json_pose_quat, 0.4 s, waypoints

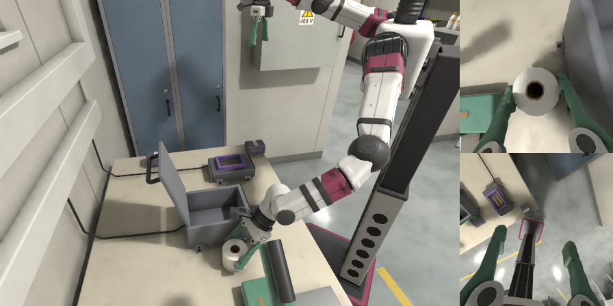R 525 38 492, 0 0 -100, 0 -100 0, 100. L 258 648 49, 36 46 -81, 79 -62 0, 71. Camera 33 1034 700, 44 -70 -57, -84 -54 0
{"right": {"position": [0.525, 0.038, 0.492], "rotation": [0.001, -1.000, 0.000, 0.000], "gripper": 0.100}, "left": {"position": [0.258, 0.648, 0.049], "rotation": [0.135, -0.855, -0.417, -0.278], "gripper": 0.071}}

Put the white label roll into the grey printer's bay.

{"right": {"position": [0.526, 0.040, 0.491], "rotation": [0.000, -1.000, 0.000, 0.000]}, "left": {"position": [0.278, 0.639, 0.172], "rotation": [0.136, -0.855, -0.418, -0.278], "gripper": 0.060}}
